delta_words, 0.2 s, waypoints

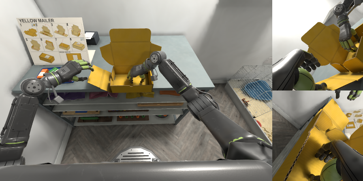R 3 517 454, 0 99 15, -100 0 4, 45, tips 15 16 124, 21 76 125, 4 77 125, -12 78 122, -28 80 109. L -255 397 401, 28 76 59, -62 61 -49, 44, tips 16 -18 125, 21 -77 125, 4 -77 125, -13 -78 122, -27 -80 109. Base. Head -1 54. Camera 536, 0 81 59, 100 0 0

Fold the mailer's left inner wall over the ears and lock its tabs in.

R right 1 down 11 near 1 tipright 1 open 5t500500500i501510501m500500500r500500500l500500500 L left 7 up 3 near 1 tipnear 1 cw 1 open 2t499502500l500500500 B500500500
